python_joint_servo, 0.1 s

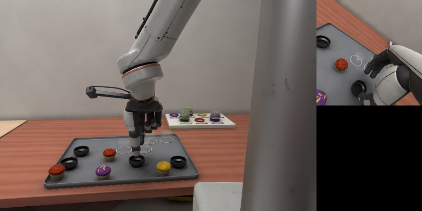R joints -57 7 137 -90 39 111, 413 330 873, 10 0 -99, 99 7 10, 54, tips 21 29 176, 34 104 178, 9 104 178, -14 57 94, -30 56 85. Torso joints 491. Base. Camera -215 249 1143, 97 2 -22, 3 -100 0
arm.servo_j([-0.990, 0.122, 2.387, -1.562, 0.683, 1.938])
arm.gripper.move(0.054)
arm.move_thumb(0.021, 0.029, 0.176)
arm.move_index(0.034, 0.104, 0.178)
arm.move_middle(0.009, 0.104, 0.178)
arm.move_ring(-0.014, 0.057, 0.094)
arm.move_little(-0.030, 0.056, 0.085)
torso.move(0.491)
base.move(0.000, 0.000, 0.000)

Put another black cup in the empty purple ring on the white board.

arm.servo_j([-0.990, 0.129, 2.389, -1.575, 0.682, 1.953])
arm.move_little(-0.029, 0.056, 0.085)
